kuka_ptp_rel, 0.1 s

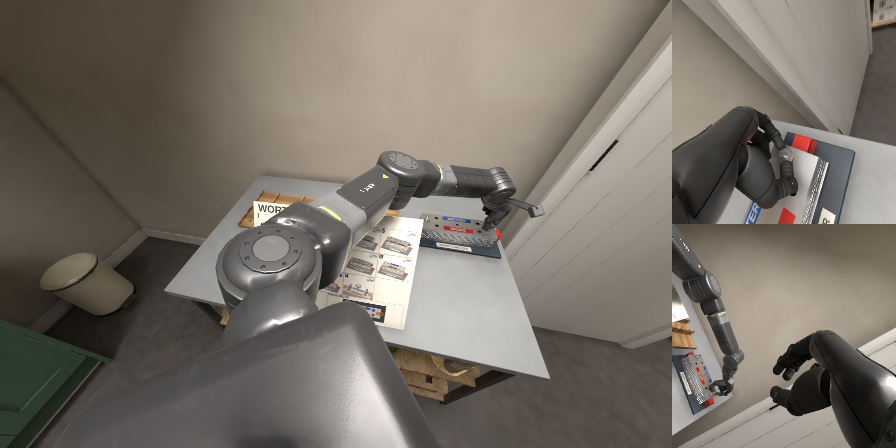R joints 102 45 -69 97 -53 45 135, 480 -30 507, 38 55 -74, -9 82 56, 14, tips 15 32 124, 24 61 126, 6 61 125, -10 40 66, -21 39 60. L joints 81 35 -96 46 75 -42 32, 691 356 78, -2 -3 -100, -98 -18 2, 8, tips 17 -30 107, 18 -62 108, 7 -45 63, -10 -43 56, -22 -42 51. Torso joints 293. Base. Head 67 44. Camera 45 76 626, 25 66 -71, 92 -39 -4

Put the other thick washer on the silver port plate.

L: PTP_REL {A1 -0.34, A2 -0.28, A3 0.13, A4 -0.56, A5 0.07, A6 0.28, A7 -0.27}
L: GRIP(0.0)
